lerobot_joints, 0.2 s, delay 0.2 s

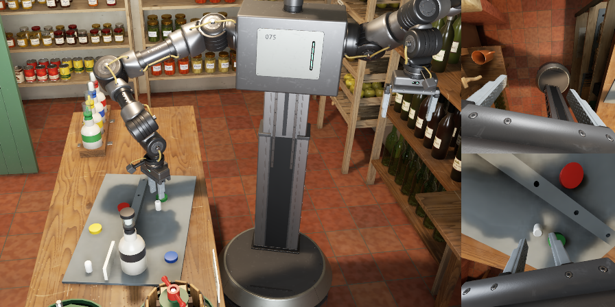R joints 57 64 -89 110 -66 -23 169, 367 -419 86, 0 0 -100, -61 -79 0, 39. L joints -31 137 47 119 -72 36 156, 430 343 504, 0 0 -100, 0 -100 0, 110. Torso joints 887. Base. Camera 1719 37 1187, -82 -12 -55, -15 99 1
{"right_j1.pos": 56.6, "right_j2.pos": 63.9, "right_j3.pos": -89.4, "right_j4.pos": 109.8, "right_j5.pos": -66.1, "right_j6.pos": -23.0, "right_j7.pos": 168.8, "right_grip.pos": 36, "left_j1.pos": -30.7, "left_j2.pos": 137.2, "left_j3.pos": 46.8, "left_j4.pos": 119.5, "left_j5.pos": -72.4, "left_j6.pos": 35.9, "left_j7.pos": 156.1, "left_grip.pos": 100, "t1.pos": 886.8, "forward.pos": 0.0, "left.pos": 0.0, "turn_left.pos": 0.0}

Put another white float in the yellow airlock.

{"right_j1.pos": 53.4, "right_j2.pos": 62.4, "right_j3.pos": -89.8, "right_j4.pos": 105.6, "right_j5.pos": -61.9, "right_j6.pos": -24.0, "right_j7.pos": 164.9, "right_grip.pos": 36, "left_j1.pos": -30.7, "left_j2.pos": 137.3, "left_j3.pos": 46.8, "left_j4.pos": 119.5, "left_j5.pos": -72.4, "left_j6.pos": 35.9, "left_j7.pos": 156.2, "left_grip.pos": 100, "t1.pos": 886.8, "forward.pos": 0.0, "left.pos": 0.0, "turn_left.pos": 0.0}
